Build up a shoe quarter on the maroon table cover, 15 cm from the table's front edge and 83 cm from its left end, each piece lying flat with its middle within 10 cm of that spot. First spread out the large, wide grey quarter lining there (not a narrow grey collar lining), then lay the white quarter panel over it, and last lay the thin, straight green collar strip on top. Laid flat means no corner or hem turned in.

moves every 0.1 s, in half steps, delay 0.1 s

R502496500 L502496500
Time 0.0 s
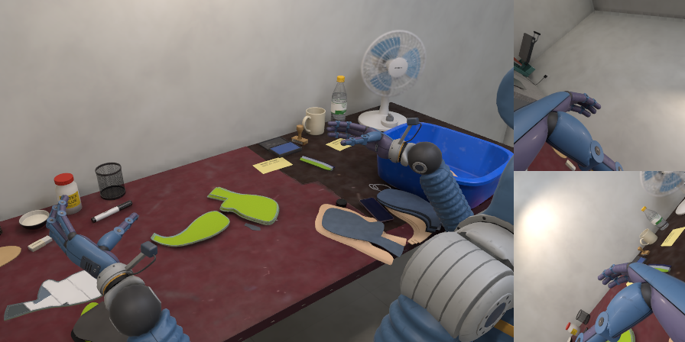C529 R553634545401486491489509599116t515473639i523611642m506611642r489611637e676740512 L420630447489486598592535515116t515527639i523389642m506389642r489389637e520739368

R504494499 L502492500
R504484499e502490500 L504482499e499488496
R504474499e503476497 L504472499e502476493
R504462499e505464495 L503462497500500502500e504464493
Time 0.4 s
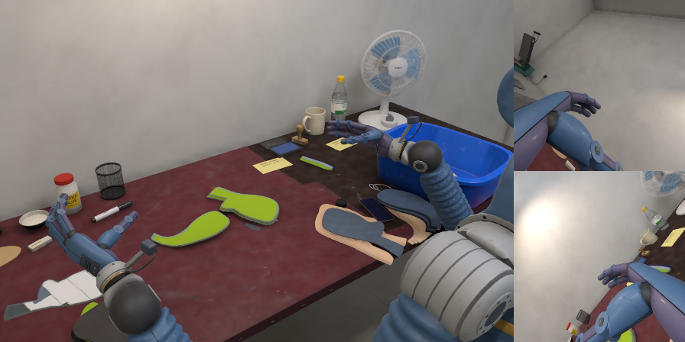C529 R553631545401486491489509599116t515473639i523611642m506611642r489611637e676737512 L420627447489486598592535515116t515527639i523389642m506389642r489389637e519737368

R504460499e509458494 L503458497e504458493
R502450500500500502500e503452497 L504448499e501454496
R502444500e498450500 L504442501e496450499
R504446499e498452500 L502446501500500500500e498452499
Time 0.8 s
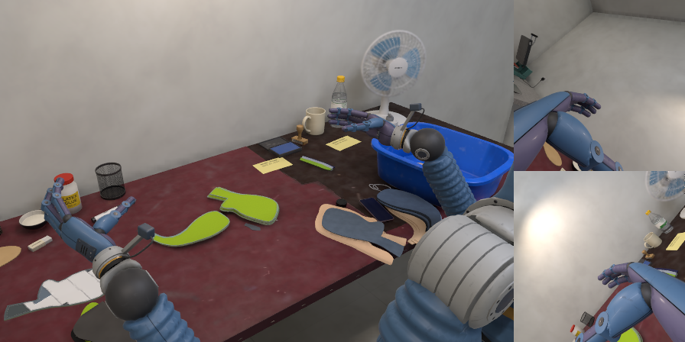C529 R553621545402485491489509599116t515473639i523611642m506611642r489611637e676727512 L420616447490486598592536515116t515527639i523389642m506389642r489389637e519727367

R504452499e501454498 L502452500e501456498
R502456500e505456497 L504454499e503456497
R502456500e503454497 L504454499e503456497
R504458501e505456495 L504456499e505456497
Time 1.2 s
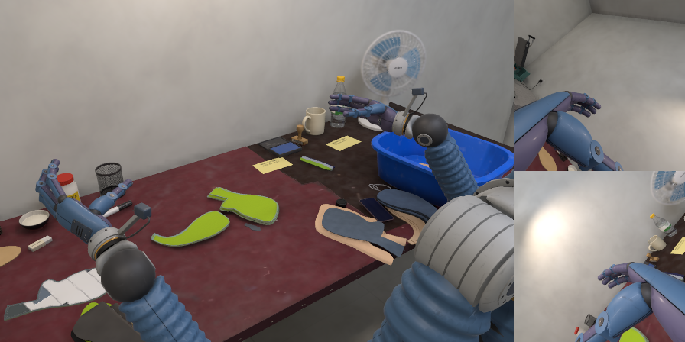C529 R553611545402485491489509599116t515473639i523611642m506611642r489611637e677718512 L420607447490486598592536515116t515527639i523389642m506389642r489389637e519717367

R504458501e505456495 L502456500e503456497
R502458500e505456495 L502456500e504456499
R502456500e503454497 L502454500e504456499
R502458500e505456495 L504456501e505456497
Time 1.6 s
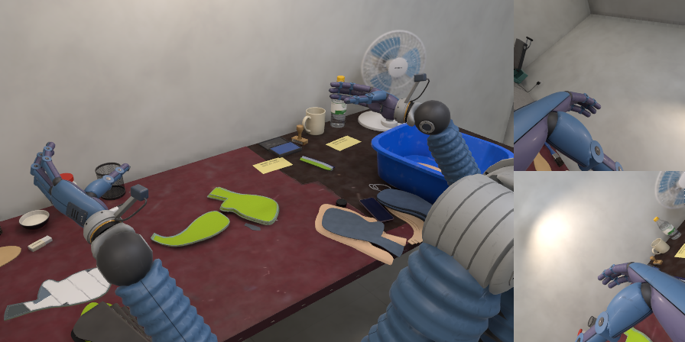C529 R553602545402485491489509599116t515473639i523611642m506611642r489611637e678708511 L420598447490486598592536515116t515527639i523389642m506389642r489389637e519708367

R504456499e503456495 L504454501e503456497
R504456499e503456495 L502456500e503456497
R504456501e503456497 L502456500e503456495
R502456500e501456498 L504456499e503456495
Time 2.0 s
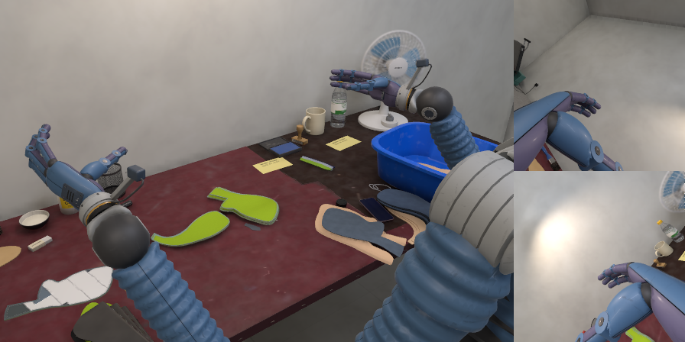C529 R553594545402486491489509599116t515473639i523611642m506611642r489611637e679699511 L419589447490486598592536515116t515527639i523389642m506389642r489389637e520699366

R502456500e501456498 L504456501e501456498
R502458500e501456496 L502456501e503456497
R504460501e505458495 L502458500e503456495
R504458501e503458495 L504456499e503458495
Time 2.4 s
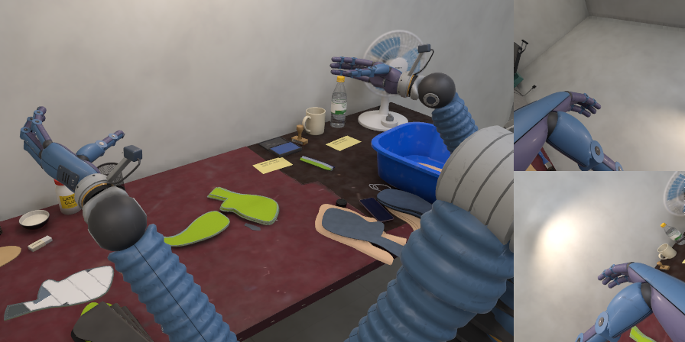C529 R553586545401486491489509599116t515473639i523611642m506611642r489611637e679692511 L419582447490486598592536515116t515527639i523389642m506389642r489389637e520692366

R504460499500500498500e501458496 L504458499e503458497
R502458500e501456498 L504456499e501456496
R502458500e501456498 L504456499e500456494
R504462499e505460495 L504460499e502458493
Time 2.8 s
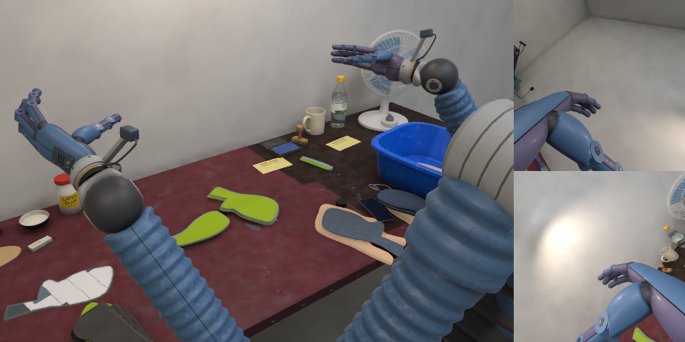C529 R553578545401486491489509599116t515473639i523611642m506611642r489611637e680682510 L420574447490486598592536515116t515527639i523389642m506389642r489389637e521683365

R504470499e510464489 L502468500e508462492
R504478499e508474490 L502478500e506472492
Re503488495 L504486499e502486493
L504496501500500498500e499498496
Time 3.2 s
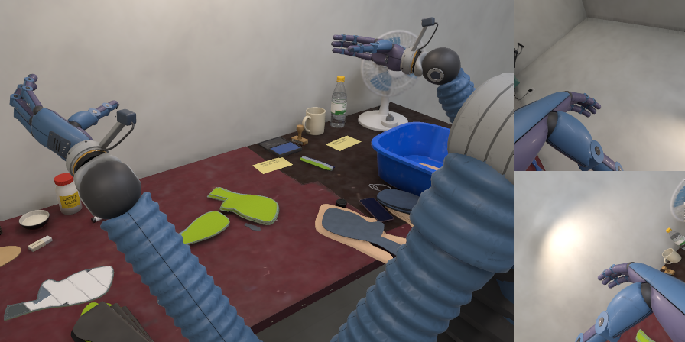C529 R553572545401486491489509599116t515473639i523611642m506611642r489611637e681675509 L419568447489486598592536515116t515527639i523389642m506389642r489389637e522675363

R502496501 Le496502501
hold
hold
hold
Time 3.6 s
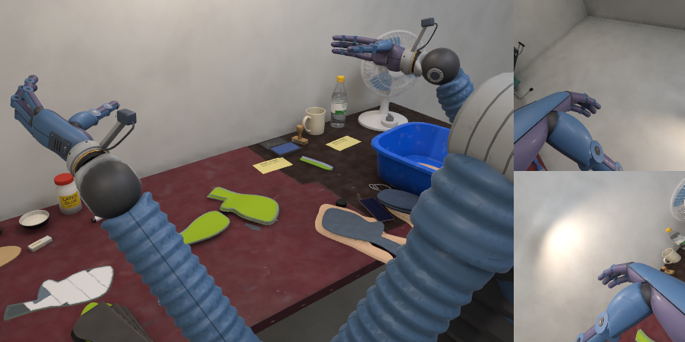C529 R553573545401487491489509599116t515473639i523611642m506611642r489611637e681675509 L419569447489486598592535515116t515527639i523389642m506389642r489389637e522675363

R504506491506498499500t500502501i500497500m500497500r500497500
R502518483512494497500t500506502i500494500m500494500r500494500
R500528477519492495500t500509502i500491500m500491500r500491500
R500536475523488494500t500508502i500490500m500490500r500490500
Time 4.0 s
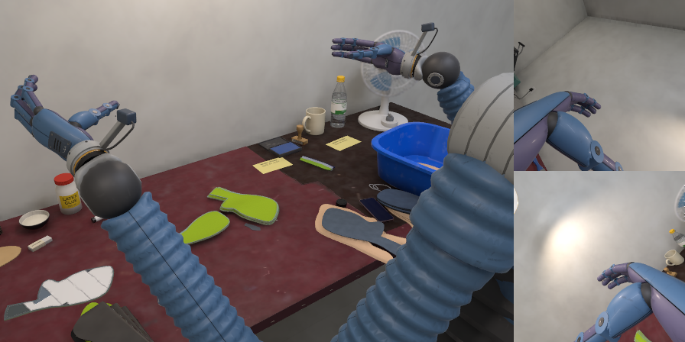C529 R552577542401490486486501599111t515479641i523605642m506605642r490606637e687674509 L419568447489486598592535515116t515527639i523389642m506389642r489389637e522675363

R499542473529486493500t500507501i500495500m500495500r500495500e577480526
R499544473533484492500t500504500i500496500m500495500r500496500e582470537
R500544475533484492500t500507501i500497500m500499500r500498500e579462542
R500542475532484490500t500499500i500499500m500499500r500499500e574454547
